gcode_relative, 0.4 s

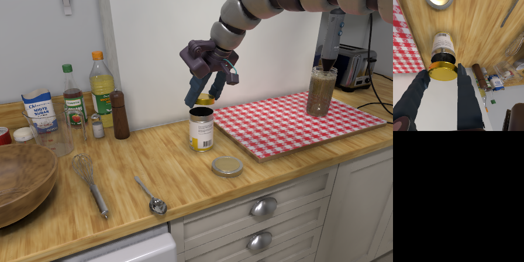R 764 -355 171, 48 -18 -86, 47 88 7, 85. Camera 467 406 493, 31 -83 -46, -94 -34 -1

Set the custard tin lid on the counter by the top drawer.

G91 G1 X-0.3 Y-0.4 Z2.5 A0.0 B0.0 C0.0 S75.2
